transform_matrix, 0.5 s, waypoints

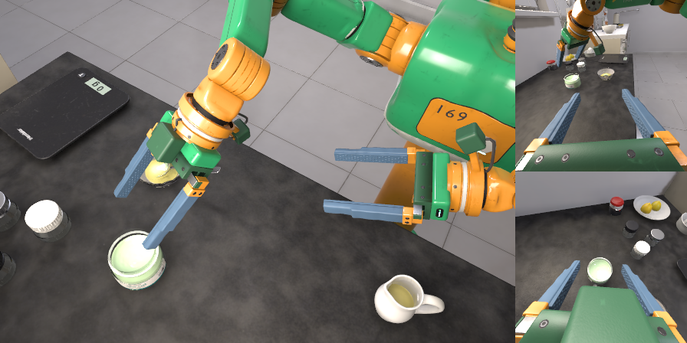R 527 -321 144, 65 -26 -71, -38 -93 0, 80. L 334 -126 150, 28 -91 -30, -96 -29 0, 80. Camera 651 -68 577, -50 -30 -81, -55 84 3
right matrix: 0.662 -0.376 0.649 0.527 -0.268 -0.927 -0.264 -0.321 0.700 0.000 -0.714 0.144; gripper: 0.080
left matrix: 0.090 -0.957 0.277 0.334 -0.289 -0.291 -0.912 -0.126 0.953 0.002 -0.302 0.150; gripper: 0.080

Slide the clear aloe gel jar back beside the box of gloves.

right matrix: 0.663 -0.378 0.646 0.508 -0.268 -0.926 -0.267 -0.313 0.699 0.004 -0.715 0.189
left matrix: 0.091 -0.956 0.278 0.335 -0.289 -0.292 -0.912 -0.125 0.953 0.002 -0.303 0.150
